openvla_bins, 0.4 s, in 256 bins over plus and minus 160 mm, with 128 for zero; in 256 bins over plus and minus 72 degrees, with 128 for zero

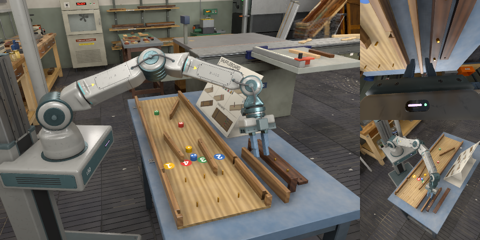R 272 109 895, 15 99 0, 96 -15 24, 25. Base. Camera 1419, -3 -91 -42

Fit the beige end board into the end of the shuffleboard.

128 152 139 128 127 128 59 128 128 128
